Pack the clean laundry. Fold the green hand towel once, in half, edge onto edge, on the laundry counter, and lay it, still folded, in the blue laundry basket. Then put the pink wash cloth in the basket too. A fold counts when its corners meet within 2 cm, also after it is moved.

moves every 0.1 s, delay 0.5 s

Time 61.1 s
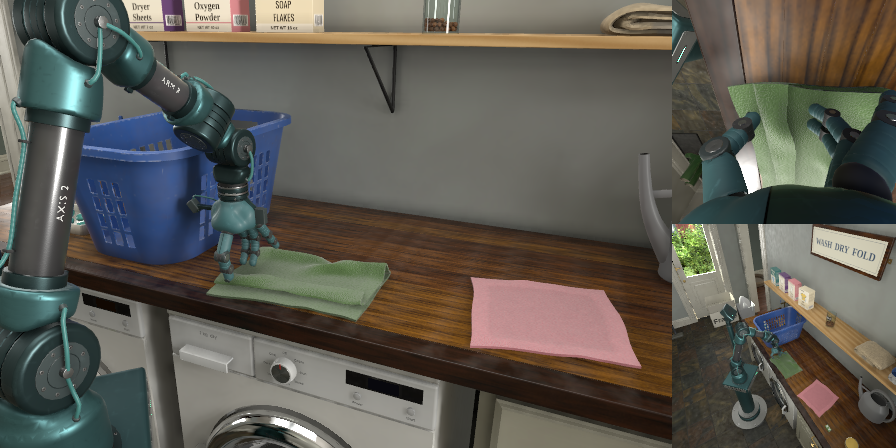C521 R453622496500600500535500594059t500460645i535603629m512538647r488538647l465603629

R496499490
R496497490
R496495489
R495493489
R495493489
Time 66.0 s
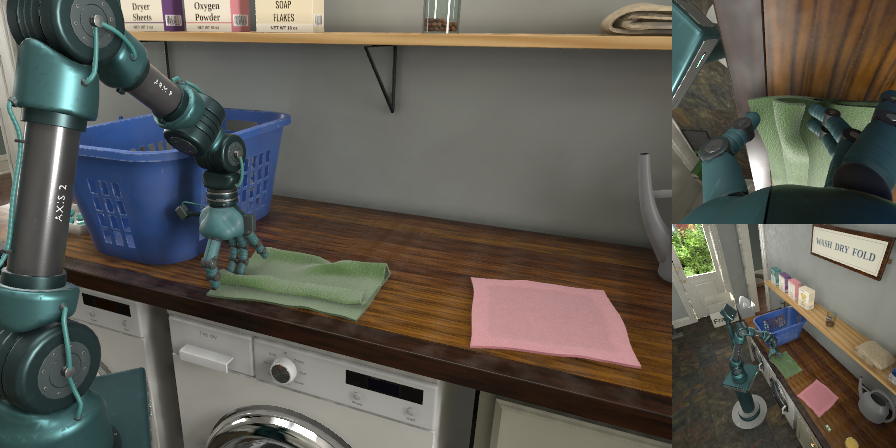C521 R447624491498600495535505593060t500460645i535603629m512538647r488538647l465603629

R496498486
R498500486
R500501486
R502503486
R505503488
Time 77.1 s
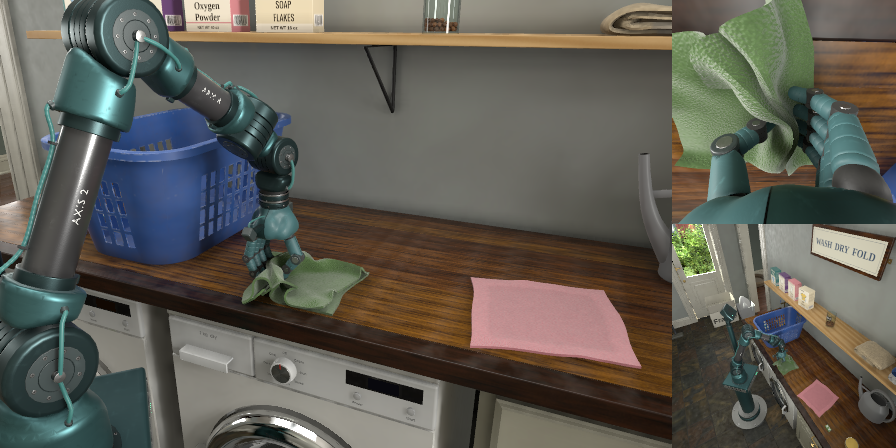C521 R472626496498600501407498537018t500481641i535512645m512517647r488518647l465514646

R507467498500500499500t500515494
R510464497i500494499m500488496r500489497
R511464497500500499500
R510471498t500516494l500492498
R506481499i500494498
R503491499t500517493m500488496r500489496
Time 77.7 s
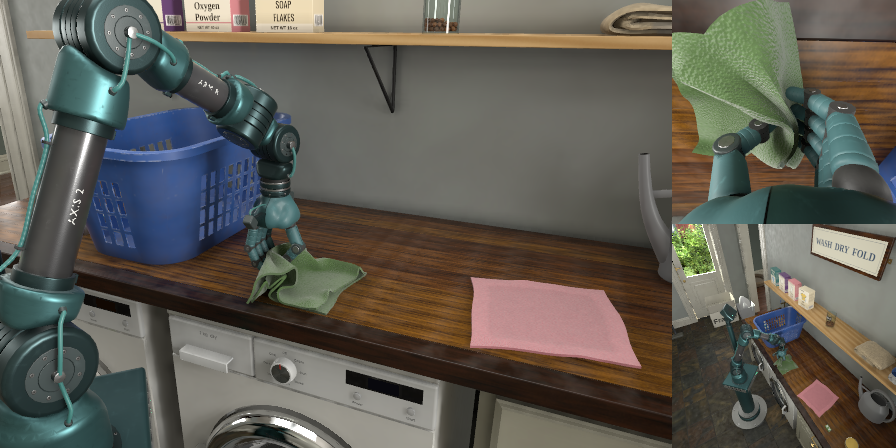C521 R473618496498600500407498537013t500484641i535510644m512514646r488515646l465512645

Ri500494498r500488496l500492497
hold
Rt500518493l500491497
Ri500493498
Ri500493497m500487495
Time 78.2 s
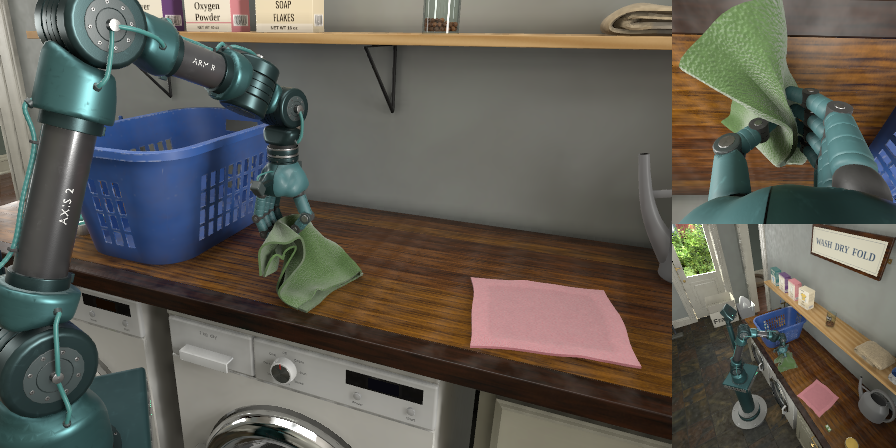C521 R478602494500600501407499537012t500484641i535509645m512514647r488515647l465511646

Rt500518492r500488495
hold
Rr500487495
hold
R500495501500498500500
R500484501500495500500
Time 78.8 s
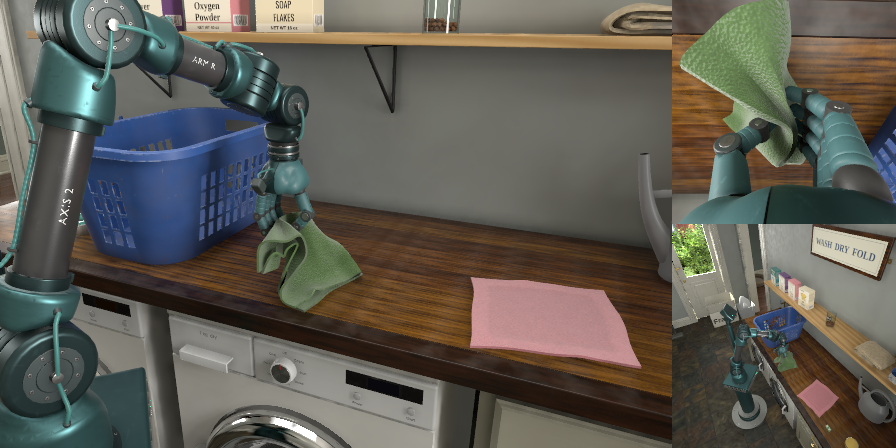C521 R478602494500600500407500537012t500484642i535508646m512514647r488514647l465511646

R501471501500491499500
R501459501500487499500
R500450502502484498500
R499444502505482495500
R498441502508480491500
R497441503509480489500
R496441505509481488500t500519492
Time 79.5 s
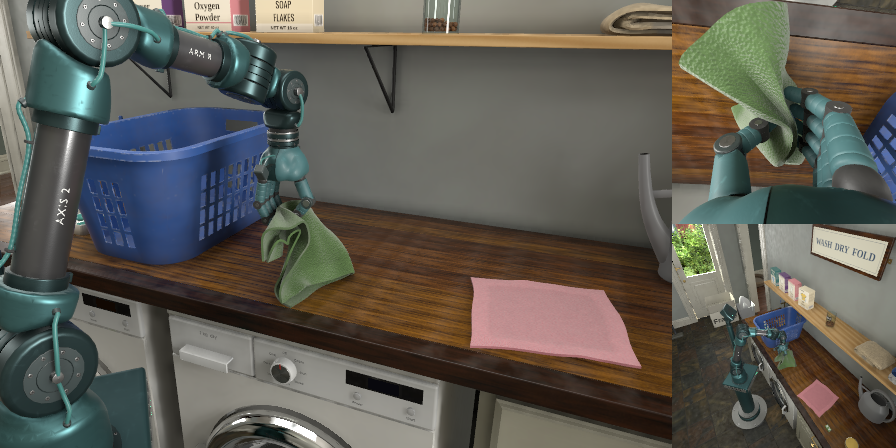C521 R479594495500600500404500528012t500483642i535508645m512513647r488514647l465510646

R496441506509482488500l500493497
R495442507509482487500
R494442508509482486500m500487495
R492442510508483486500m500486495l500493497
R491441511508483486500i500495499
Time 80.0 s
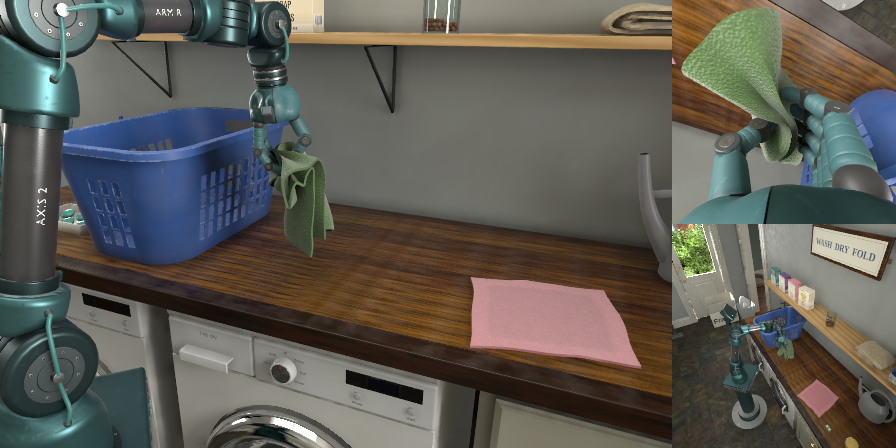C521 R478564496512598513401512496011t500484642i535506644m512513647r488513647l465509646

R489445513507483486500r500488496
R483447516507482486500
R476455522506482488500t500520491i500496498r500488496
R467465528506484492500i500496498
R460477533505486496500l500494497
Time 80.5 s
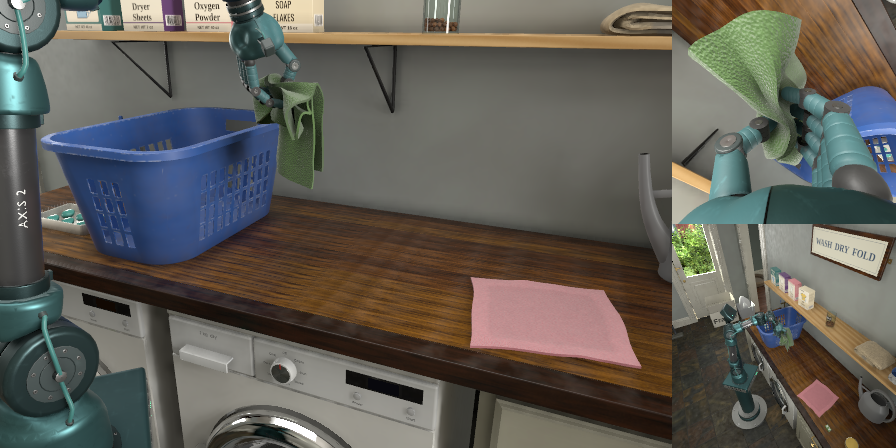C521 R475534501527590534412537470011t500484642i535505644m512513647r488513647l465508645

R455488536504488499500
R454495537502489500500m500486495
R452498538502489501500
R452501538502489502500
R453502537502490503500
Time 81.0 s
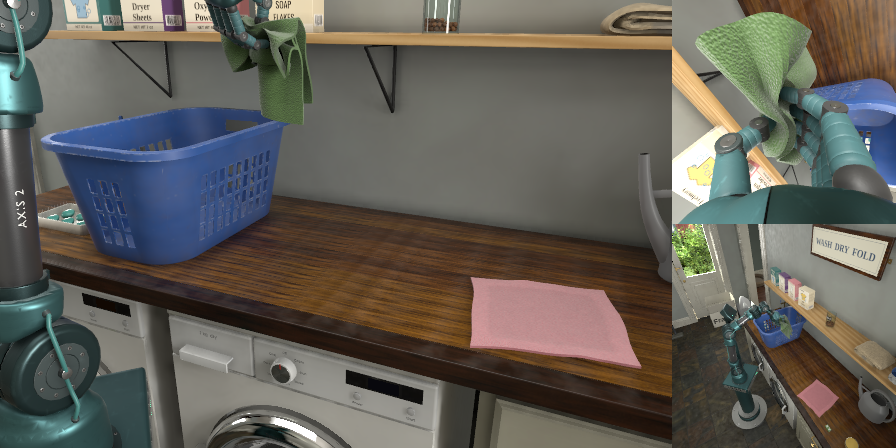C521 R463510513530580552433557452011t500483643i535504644m512513647r488512647l465507645

R453503536502491504500
R452504537502491506500
R453505536501491508500
R452507537501491508500
R455508534501492507500r500487495
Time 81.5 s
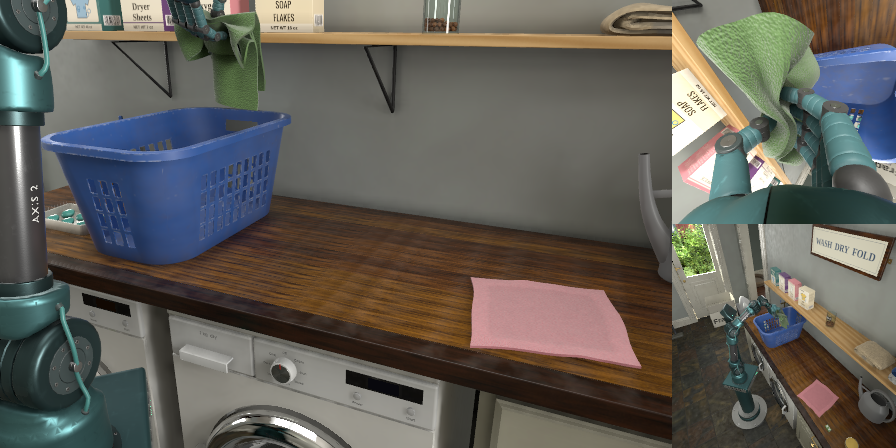C521 R436508534517578560443558441011t500484643i535504644m512513647r488512647l465507645

R457507532501493505500l500494498
R464507527501495503500
R473505520501496501500
R484503512i500496498
R494502506501499501500l500493497
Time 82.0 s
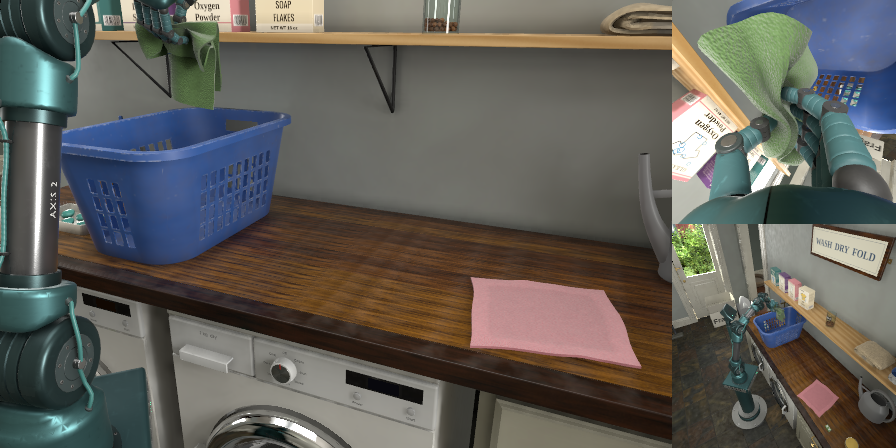C521 R413510551501578563446553435011t500484642i535504644m512513648r488513647l465507645

hold
hold
hold
hold
hold
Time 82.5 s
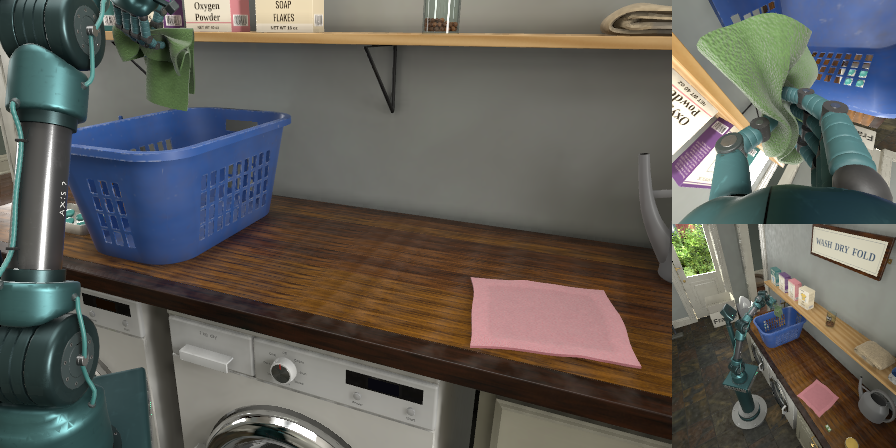C521 R399512562494577563449552432010t500484642i535504644m512513648r488513647l465506646

hold
hold
hold
hold
hold
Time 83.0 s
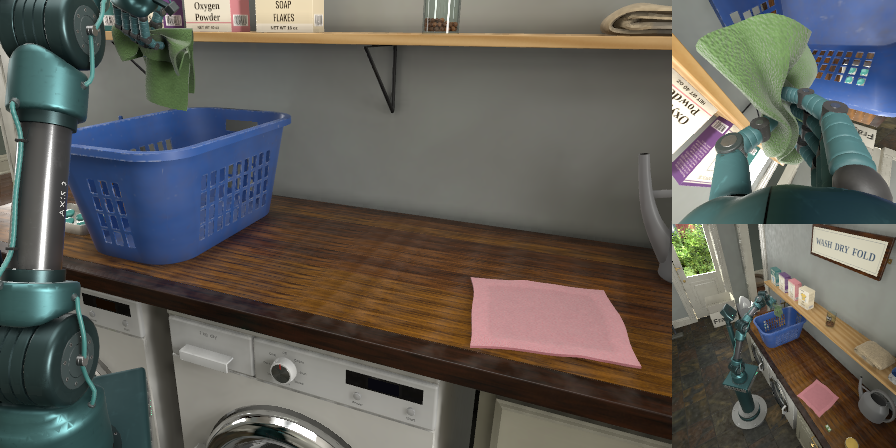C521 R399512562493577564448552432010t500484642i535504644m512513648r488513647l465506645

hold
hold
hold
hold
hold
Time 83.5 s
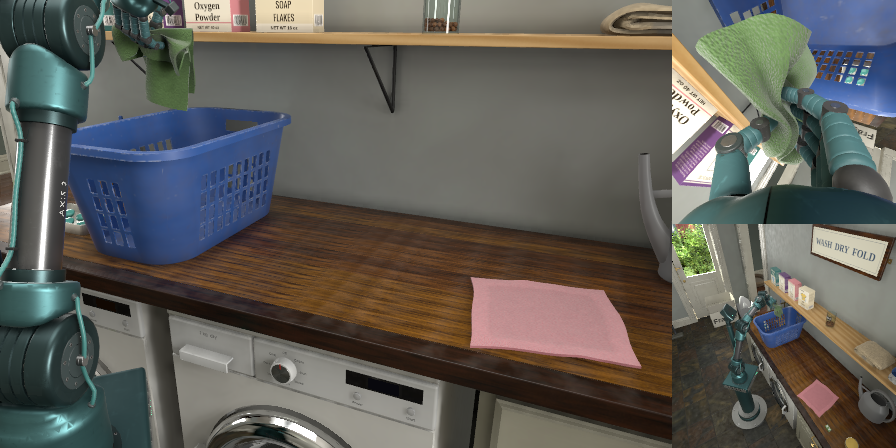C521 R399512562493577564448552432010t500484642i535504644m512513648r488513647l465506645

hold
R501510504498499498500
R503521509496499497500
R505533515494500496500m500485494
R508540518493500495500
R509547521492499494500
R509547522493499494500t500519491
R510548525494500496500
R511546526496500497500
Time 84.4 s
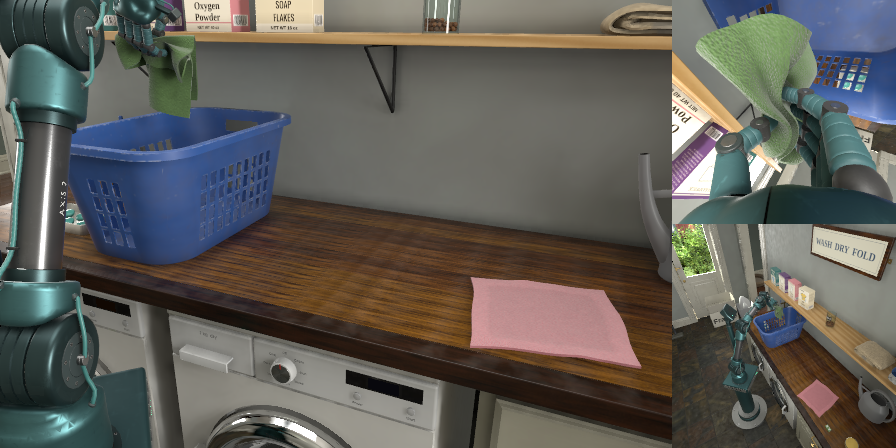C521 R400518564495579561450551430010t500485642i535504644m512514648r488513647l465506645

R513545527498499498500
R511544528498498498500
R512544528498499498500
R511546527498499498500
R511547524497499499500
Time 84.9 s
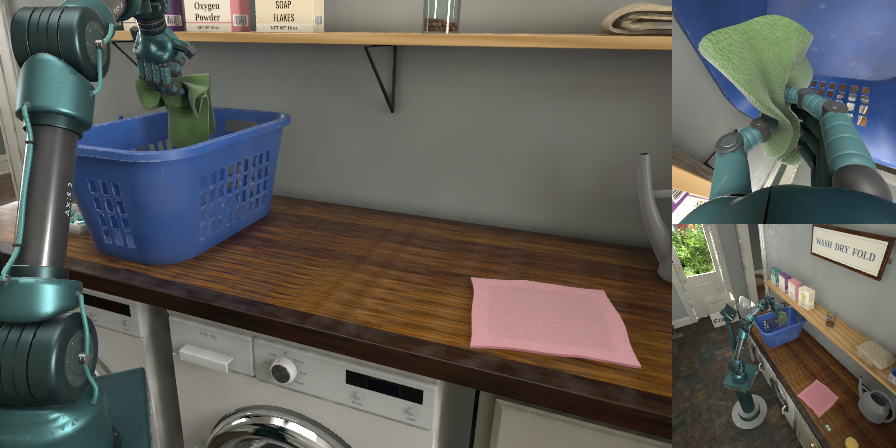C521 R406545577502587550454545423010t500485642i535503644m512514648r488513647l465506645

R509547521495498499500
R506547515494498499500
R502542507494498499500
R498536496492498499500
R494532487491498500500
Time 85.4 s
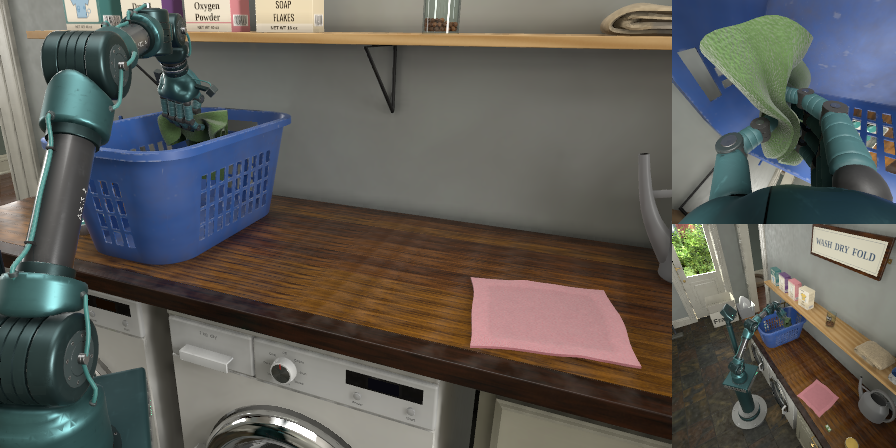C521 R411566590503588547457543421010t500485642i535503644m512514648r488513647l465506645

R491527480490499501500
R490523477489500501500i500496499
R488520475489500500500
R488520473489499501500
R487519472489499501500
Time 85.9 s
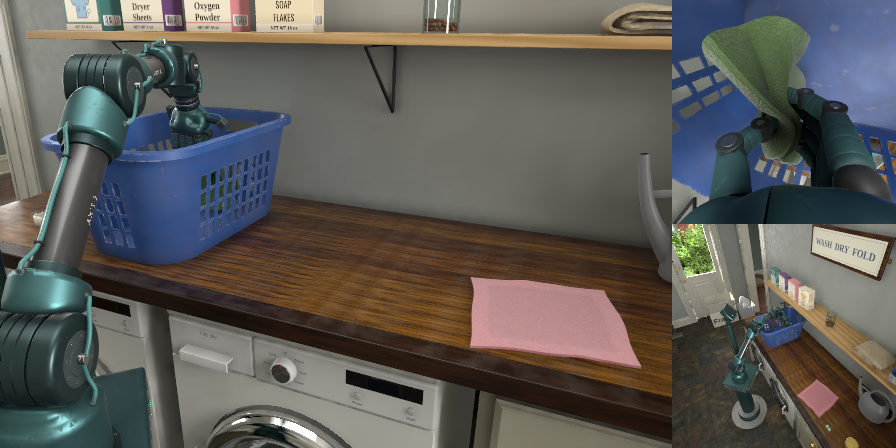C521 R412589594503593536460534415010t500486642i535503644m512514648r488513648l465506645

R488518471489500501500
R487516471490500500500t500516493
R488514472491500500500
R489511477492500500500
R492508483494500500500
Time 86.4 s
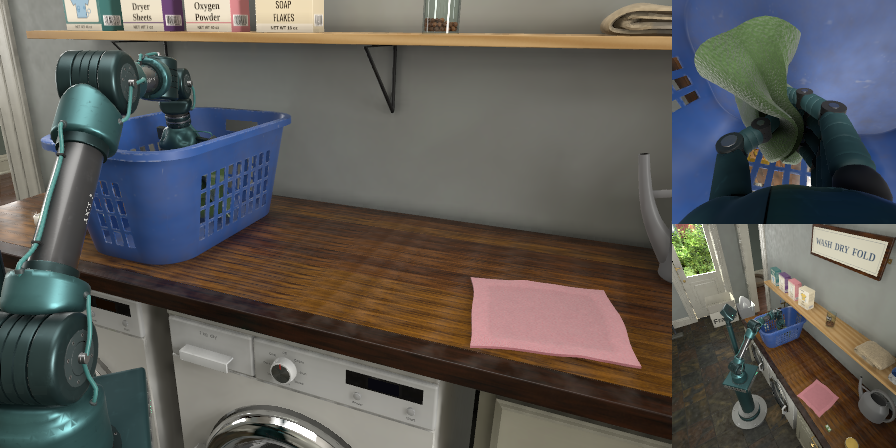C521 R407601580501598518460517410009t500486641i535502644m512515649r488513648l465506645

R496505490496499500500
hold
R500500500499500501500
Rt500515494
Rl500495498
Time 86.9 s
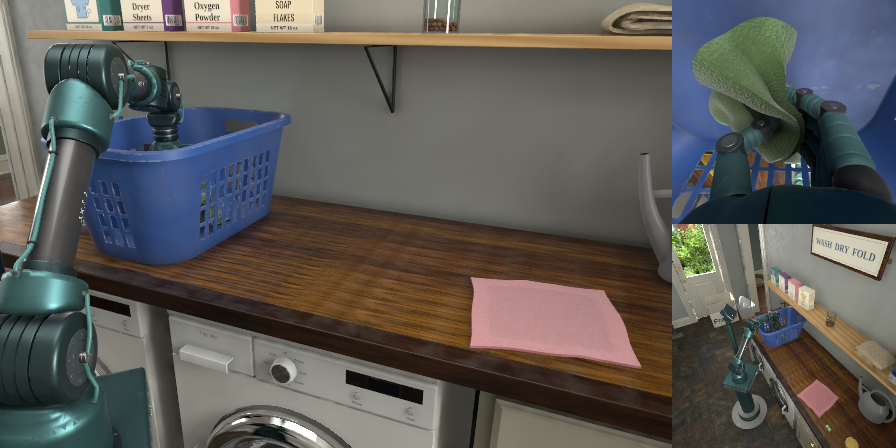C521 R400608567501600502460502409009t500487641i535502644m512515649r488513648l465506645

Ri500498499
hold
Rl500494497
hold
hold
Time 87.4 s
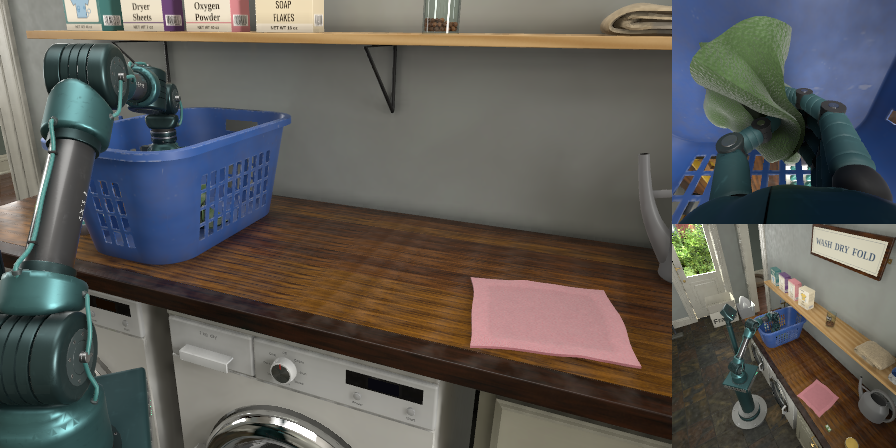C521 R400609565500600500460500408009t500487641i535502644m512515649r488513648l465506645

hold
R501509501499500500500
R501518503498500501500
R503522507
R504519510
R505519511
R505517511
R504517510
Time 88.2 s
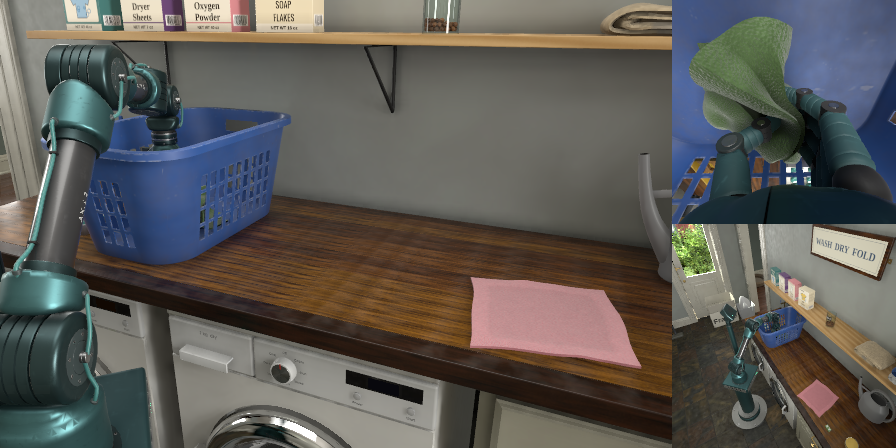C521 R400612565500600499460499408009t500487641i535502644m512515649r488514648l465506645

R503514506
R502511503
Ri500497499
hold
Rt500515494
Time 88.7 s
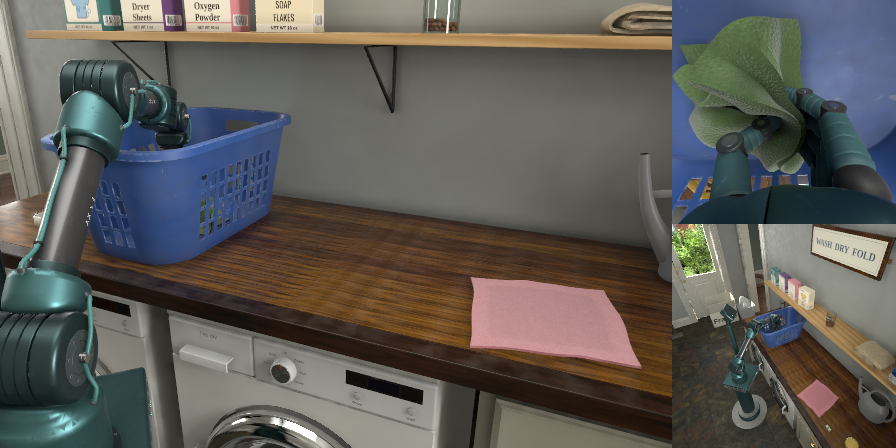C521 R402621570499600498460498409009t500487641i535503644m512515649r488514648l465506645

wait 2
R500507500t500514495i500498499m500483494r500487495l500496498
R499505498t500503499i500508501m500493496r500496497l500505500
R499503497t500487503i500519503m500509498r500511499l500515501
Rt500477504i500524503m500511498r500516499l500519502
Rt500474505i500522502m500514498r500515499l500524501
Rt500475503i500519500m500514498r500514498
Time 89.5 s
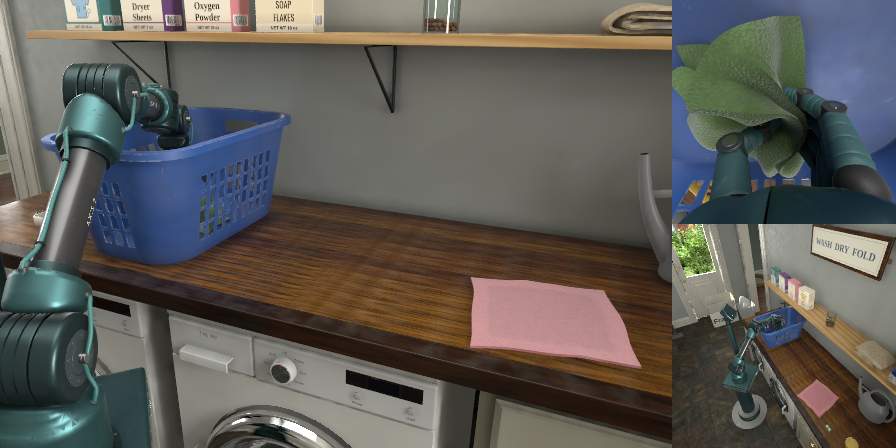C521 R403622571499600499460498408008t500488640i535503644m512516649r488514648l465506645

Rt500480501i500510500m500508499r500506499l500510500
Rt500484500i500504500m500503500l500503500
Rm500499500r500499500
Rt500501500i500499500m500499500r500500501l500499500
Rt500512499i500497500m500498500r500498500l500497500
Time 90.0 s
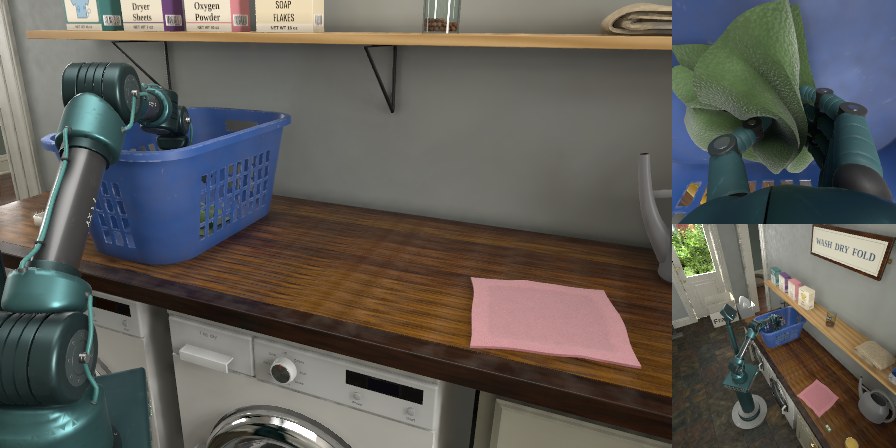C521 R402623571499600498460498408039t500472644i535527647m512529647r488529647l465527647

Rt500521497i500494499m500495499r500495499l500494499
Rt500528494i500491498m500492499r500491498l500491498
Rt500522495m500492499
Rt500517496i500492499m500492499r500492499l500492499
Rt500506499r500495500
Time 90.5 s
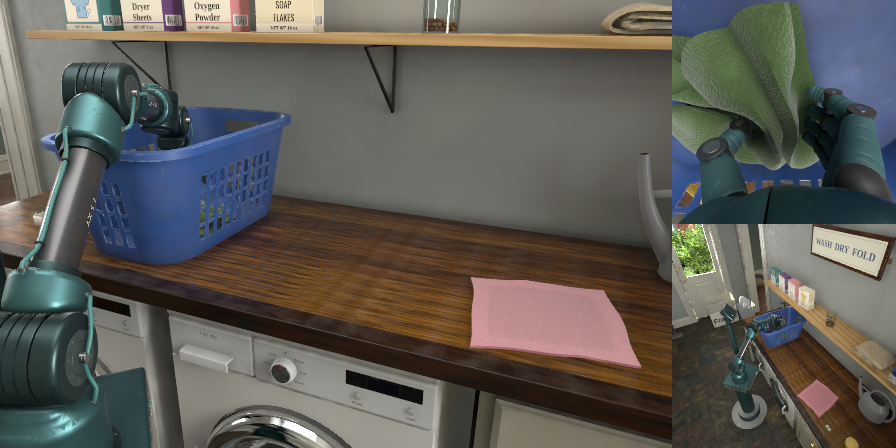C521 R402623571499600498460498408057t500458644i535533647m512534646r488534647l465533647

Rt500500502i500496501m500497501r500496501l500496501
Rt500497503m500498501
Rt500496503
hold
Rt500497501
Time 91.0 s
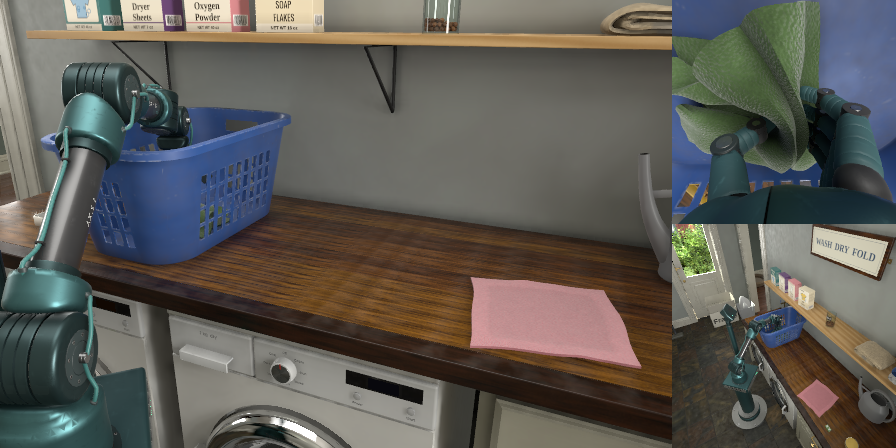C521 R402623571499600498460498408022t500484640i535522645m512524645r488524645l465522645

Rt500497501m500499500
hold
Rt500497501
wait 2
Rl500500501
Rt500498501
R500500500501500499500
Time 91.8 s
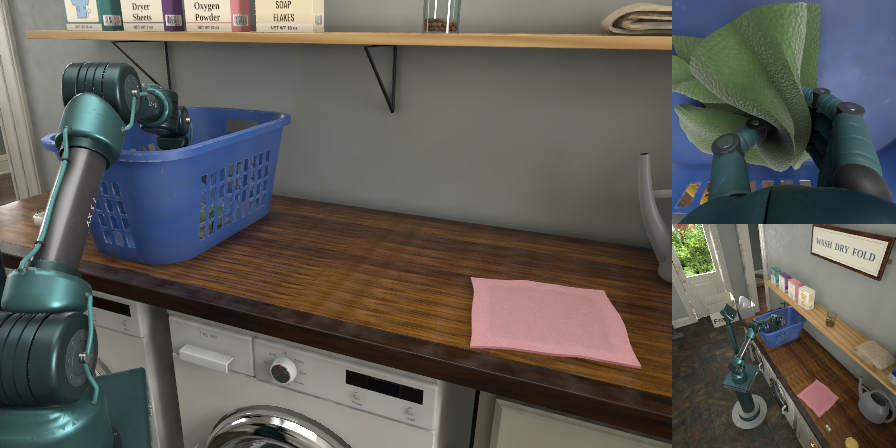C521 R402623571499600498460498408025t500479643i535520646m512522646r488522646l465520646

R500501500505500498500
R499502499508500496500
R499502498510500495500
R499502498510500495500
R500502499507500497500
Ri500500501m500500501r500500501
R500500499500500500500t500493501i500506501m500506501r500506501l500506500
R499500497499500501500t500498500i500502500m500501500r500501500l500502499
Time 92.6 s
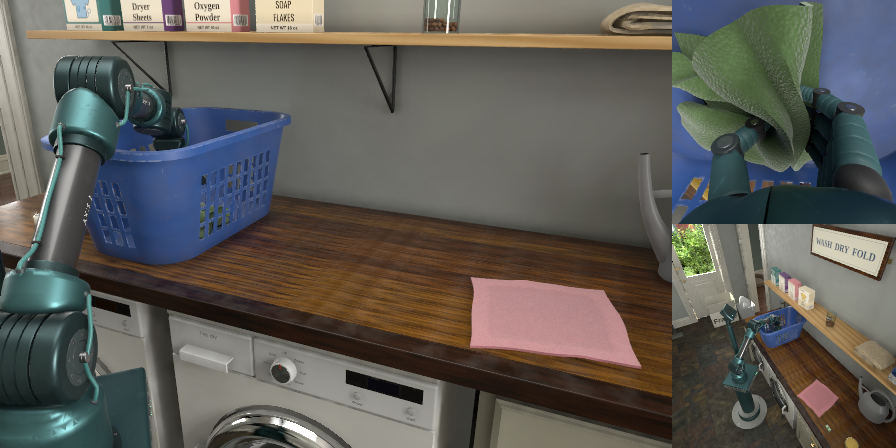C521 R402623571503600506460507409026t500477644i535520646m512522646r488522646l465520647

R498501495498500501500t500495500i500506500m500504500r500504500l500506500
R498501495498500501500t500499500i500502500m500501500r500501500l500502500
R498500496498500501500t500495500i500506500m500505500r500505500l500505500
R498500496t500497500i500503500m500503500r500503500l500503500
R498501496499500500500t500494500i500507500m500506500r500505500l500505500
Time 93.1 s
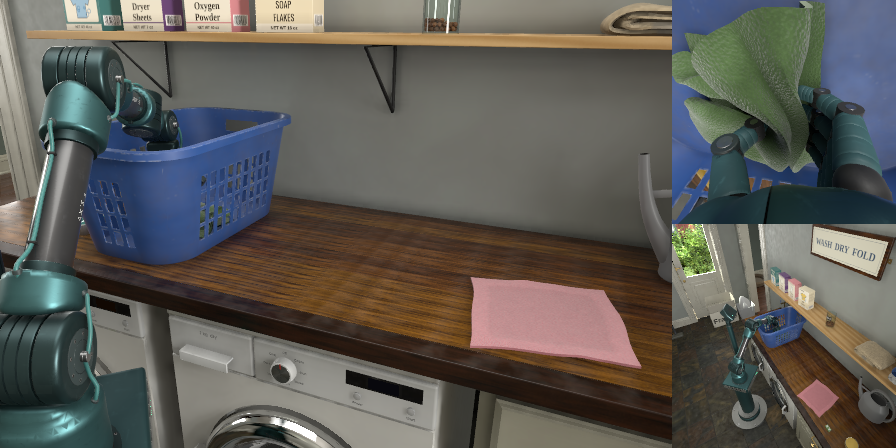C521 R402624570506599514460515409030t500475644i535522647m512523647r488523647l465522647

R498501495499500500500t500496499i500503500m500502500r500501500l500502500
R498500496499500501500t500493499i500506500m500505500r500505500l500505500
R498500496499500501500t500496499i500504500m500503500r500503500l500503500
R498501496t500493499i500507500m500507500r500506500l500506500
R498501495499500500500t500495500m500503500r500503500l500504500
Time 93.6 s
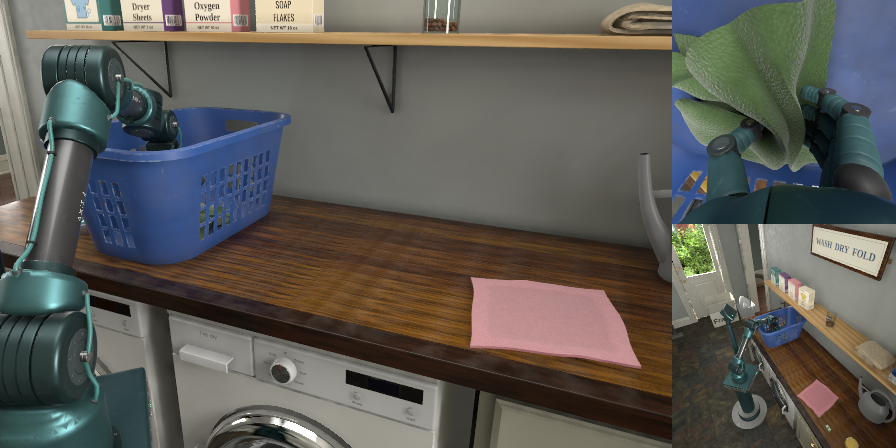C521 R401624568505599511460512409038t500471645i535527646m512527646r488527646l465526646

R498500495t500492500i500508500m500506500r500506500l500506500
R498500496499500500500l500505500
R498500496t500492500i500509500m500508500r500508500l500509500
R498500496499500501500t500498500
R498500495t500497500i500509500m500509500r500510500l500510500
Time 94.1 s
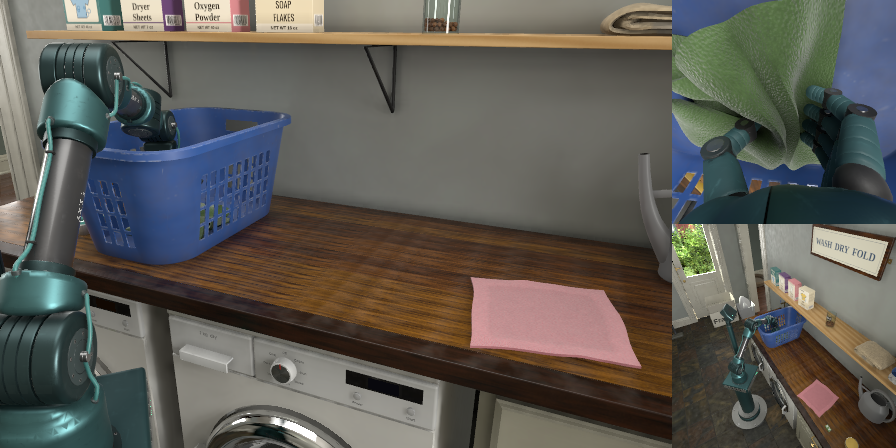C521 R400624565504599510460510409050t500464644i535533646m512533646r488532646l465531646

R499501496t500500501i500506500m500506500r500505500l500508500
R498500496t500496501i500508500m500507500r500506500l500510500
R498500495499500500500i500504500m500504500r500503500l500507500
R498500495t500494500i500506500m500507500r500506500l500508500
R498501496t500492500i500508500m500506500r500506500l500508500
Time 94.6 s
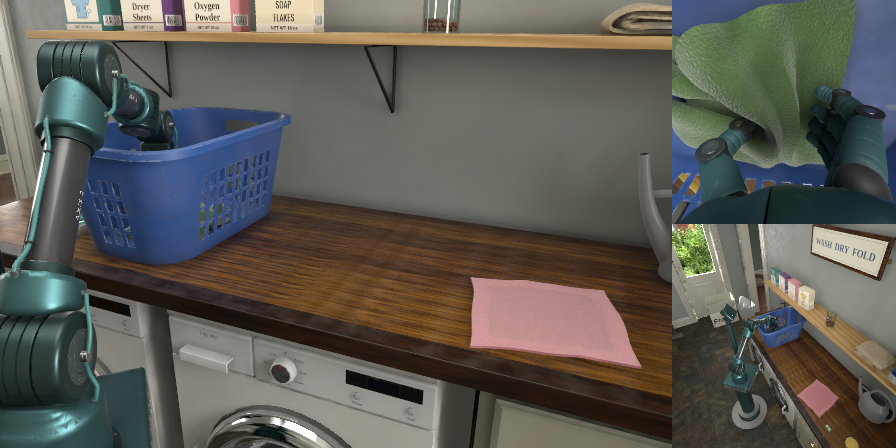C521 R399624563503600508460508409065t500456644i535543646m512540646r488540646l465540646

R498501496t500490499i500507500m500507500r500508500l500511499
R498500496t500488500i500508500m500510500r500509500l500513499
R498500495t500487500i500510500m500514500r500512500l500515499
R498500495t500488500i500514499m500517499r500515500l500516498
R498500496499500500500t500487500i500516498m500518498r500515499l500516497
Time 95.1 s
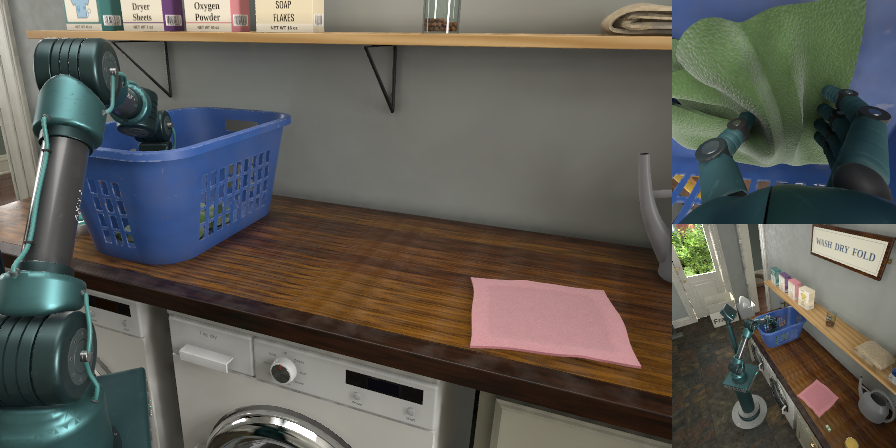C521 R398623561503600507460508409078t500452645i535551646m512549646r488548646l465551646

R498500496t500488500i500515498m500517497r500515499l500516497
R498501496t500487500i500509500m500514497r500513498l500504501
R499500495i500501501m500501501r500511497l500497503
R499500496i500496502m500495503l500493504
R498500496m500493503r500498501l500495502
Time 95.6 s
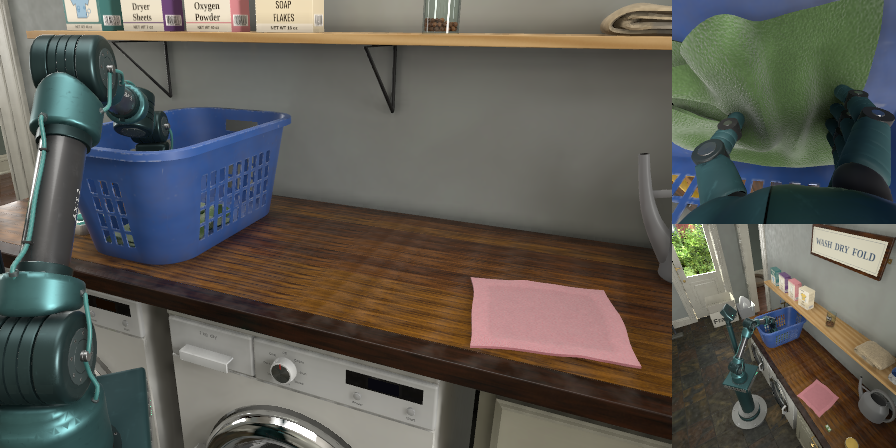C521 R397623558503600507460507409109t500439645i535566646m512567647r488565647l465570645

R498501496i500497501r500494503
R498500496500500501500m500497501r500493503l500497501
R499500497m500498500r500495502l500499500
R499501499500500500500
R500501500
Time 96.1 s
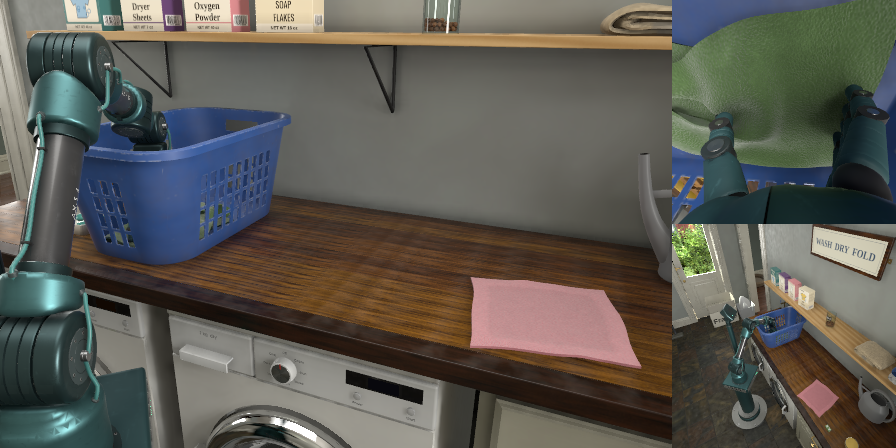C521 R396623556503600506460507409126t500425645i535575646m512578646r488582644l465577646

Rr500498500
R500500500
R500494500i500501499
R501483501l500501499
R503474503
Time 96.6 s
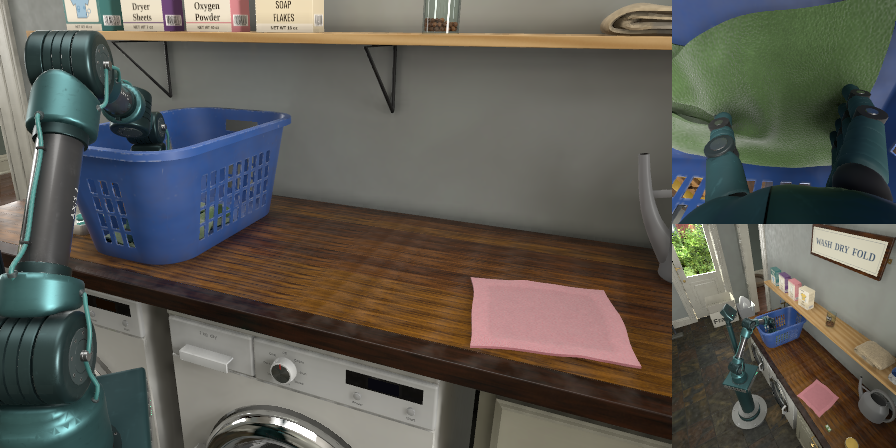C521 R395624555502600506460506409126t500424645i535573647m512574647r488575646l465573647

R505470506500501499500i500501500l500501500
R511468510500505498500r500501500
R517466514501510496500
R522467517501513494500
R523468518501513493500
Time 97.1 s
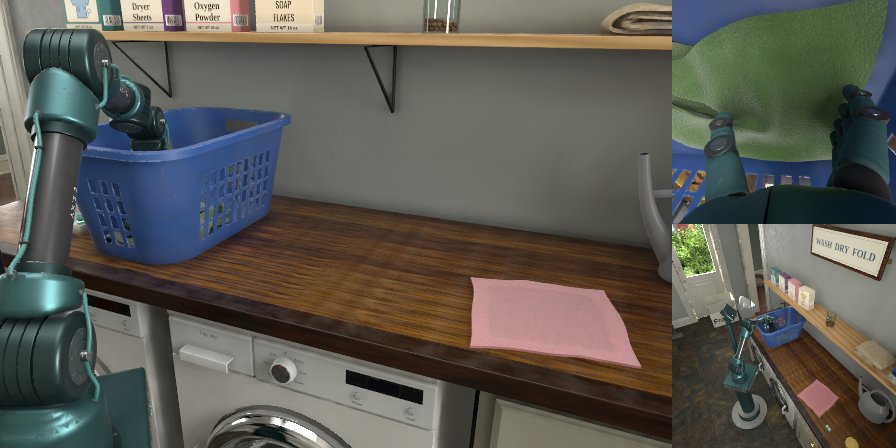C521 R396619555502600506460506409126t500424645i535573646m512574647r488573647l465573647

R521472516501511494500
R515479511501508496500
R509489507501505497500
R503496503
hold
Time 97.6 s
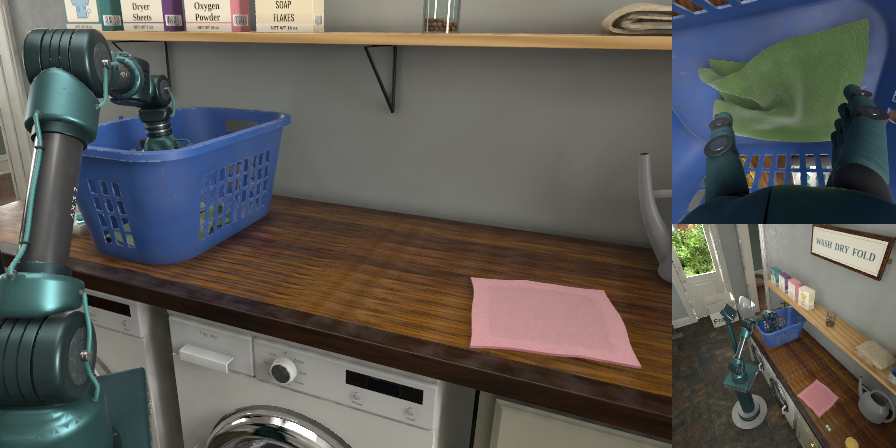C521 R404602562510599506448510415126t500424645i535574646m512574647r488574646l465574647

hold
hold
Rt500498498i500502499m500503499r500502499l500502499
Rt500490494i500510495m500510495r500510495l500510495
Rt500480487i500520489m500520489r500520489l500519489
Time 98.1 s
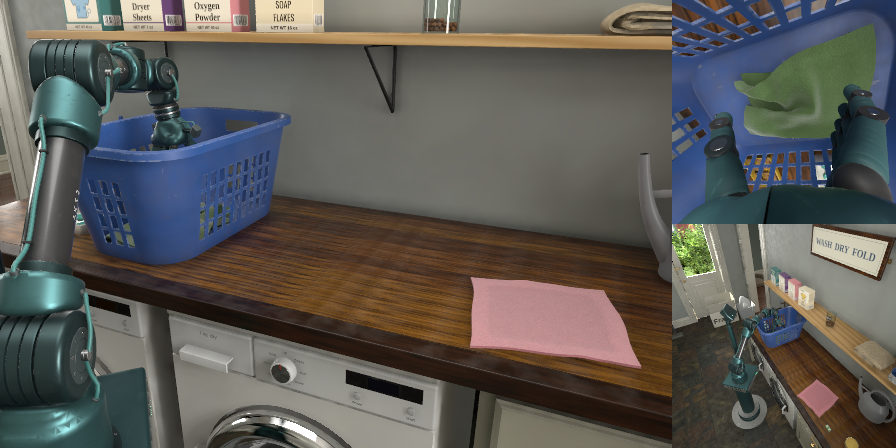C521 R410594566515599506440514421126t500424645i535574647m512574647r488574646l465574647

Rt500475482i500524485m500524485r500524485l500523485
Rt500479483i500519487m500520486r500518487l500519487
Ri500511491r500511491l500512490
Rl500506495
hold
Rt500499499l500499500
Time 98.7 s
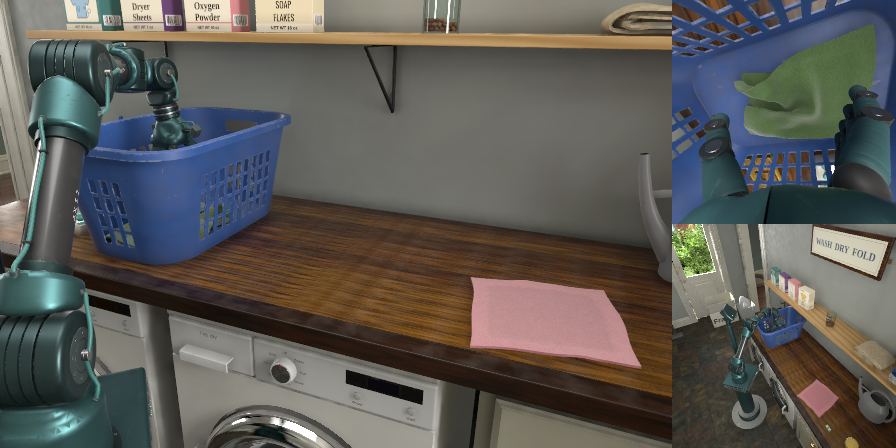C521 R410594566515599506440514421126t500418641i535583642m512582643r488583642l465582643

R499505501499498501500t500504504i500496502m500496502r500496502l500495503
R497514503498495504500t500508508i500492505m500492505r500492505l500491505
R495522504497492505500t500511510i500489507m500489507r500489507l500490506
R494525504496491506500t500513510i500489507m500489507r500489507l500489507
R493525504496490506500t500514510i500489508m500488508r500488508l500489508
